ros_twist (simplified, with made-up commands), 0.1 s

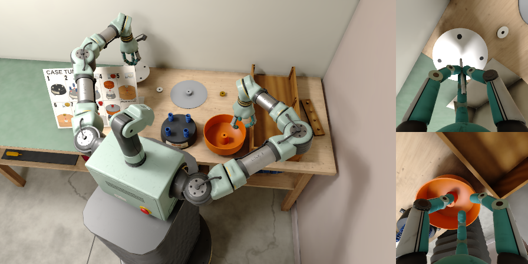R 478 -213 141, 0 -1 -100, -83 -55 0, 36, tips 0 -26 147, 23 13 146, -22 13 146. L 607 438 143, 0 0 -100, 0 -100 0, 3, tips 0 10 146, 9 -5 147, -7 -4 146. Base. Camera -301 -392 1238, 50 25 -83, 43 -90 -2

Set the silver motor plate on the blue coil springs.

right_twist: {linear: {x: -0.003, y: -0.004, z: 0.001}, angular: {x: 0.00, y: 0.00, z: 0.00}}
right_gripper: {position: 0.037}
right_thumb: {thumb_x: 0.000, thumb_y: 0.000, thumb_z: 0.000}
right_index: {index_x: 0.000, index_y: 0.000, index_z: 0.000}
right_middle: {middle_x: 0.000, middle_y: 0.000, middle_z: 0.000}
left_twist: {linear: {x: -0.008, y: -0.251, z: 0.078}, angular: {x: 0.00, y: 0.00, z: 0.00}}
left_gripper: {position: 0.000}
left_thumb: {thumb_x: 0.000, thumb_y: 0.000, thumb_z: 0.000}
left_index: {index_x: 0.000, index_y: 0.000, index_z: 0.000}
left_middle: {middle_x: 0.000, middle_y: 0.000, middle_z: 0.000}
cmd_vel: {linear: {x: 0.000, y: 0.000}, angular: {z: 0.00}}
